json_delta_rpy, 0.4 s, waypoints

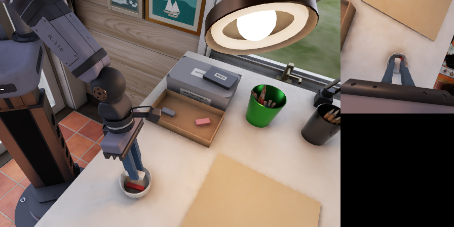R 398 408 42, 17 14 -97, 84 -53 7, 22. Camera 734 365 599, -67 25 -70, 29 96 7

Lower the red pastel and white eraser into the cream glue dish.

{"arm": {"position": {"x": -2.2, "y": 1.4, "z": -16.8}, "grip": 0.12}}
